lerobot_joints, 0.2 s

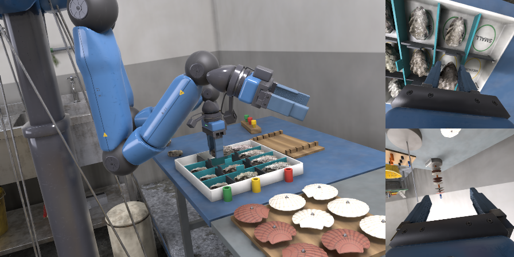R joints 32 -6 142 1 -72 0, 460 -453 326, 77 -47 -43, 52 85 0, 94. L joints -24 1 109 0 -110 34, 404 70 72, 0 1 -100, -17 99 1, 41. Torso joints 697. Base. Camera 104 -1099 501, 18 95 -26, 97 -22 -13
{"right_j1.pos": 32.3, "right_j2.pos": -5.8, "right_j3.pos": 142.5, "right_j4.pos": 0.6, "right_j5.pos": -71.9, "right_j6.pos": -0.4, "right_grip.pos": 100, "left_j1.pos": -24.4, "left_j2.pos": 1.2, "left_j3.pos": 109.2, "left_j4.pos": -0.4, "left_j5.pos": -110.5, "left_j6.pos": 33.8, "left_grip.pos": 44, "t1.pos": 697.1, "forward.pos": 0.0, "left.pos": 0.0, "turn_left.pos": 0.0}

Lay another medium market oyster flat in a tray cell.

{"right_j1.pos": 32.3, "right_j2.pos": -5.8, "right_j3.pos": 142.5, "right_j4.pos": 0.7, "right_j5.pos": -71.9, "right_j6.pos": -0.4, "right_grip.pos": 100, "left_j1.pos": -24.4, "left_j2.pos": 1.2, "left_j3.pos": 108.5, "left_j4.pos": -0.3, "left_j5.pos": -109.6, "left_j6.pos": 33.8, "left_grip.pos": 40, "t1.pos": 697.1, "forward.pos": -0.1, "left.pos": 0.0, "turn_left.pos": 0.0}
